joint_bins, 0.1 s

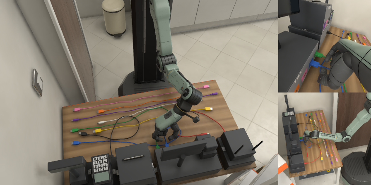R joints -10 29 90 -41 -97 91, 738 -28 33, 41 0 -91, 6 -100 3, 11, tips 23 35 129, 23 78 131, 8 52 89, -13 49 80. Torso joints 573. Base. Camera 1149 -178 1108, -55 4 -84, 9 100 -2

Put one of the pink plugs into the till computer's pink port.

127 121 147 132 124 114 19 127 128 128 128 126 128 128 128 128 128 128 128 128 128 128 128
